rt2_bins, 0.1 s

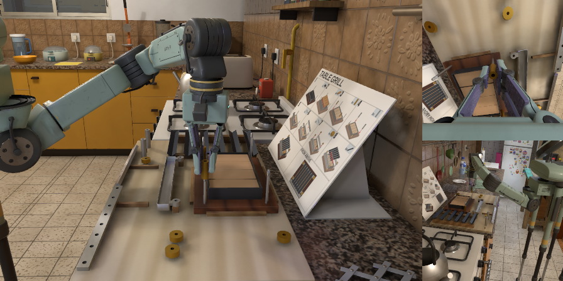R 640 -233 120, -1 0 -100, -92 39 0, 13. Base. Camera 481 -860 401, 25 91 -34, 97 -26 1

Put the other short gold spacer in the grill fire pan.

0 127 128 119 128 128 128 237 128 128 128
